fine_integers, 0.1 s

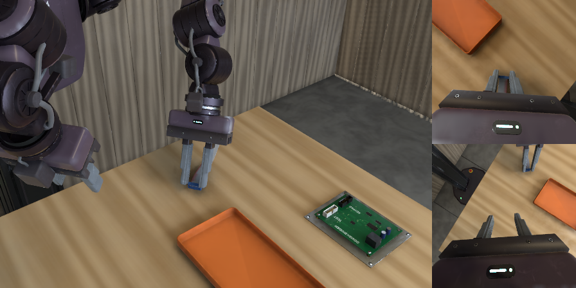R 560 -204 159, -20 41 -89, 91 42 -1, 46. L 574 14 25, 20 -44 -88, -91 -41 0, 24. Camera 1022 -454 570, -52 62 -58, 76 65 0
55974,-20444,15886,-14671,-22939,-3422,4585,57404,1439,2507,23584,-15157,6069,2373

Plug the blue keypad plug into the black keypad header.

55996,-20435,15874,-14675,-22944,-3428,4585,57387,1416,3320,23593,-15152,6057,8
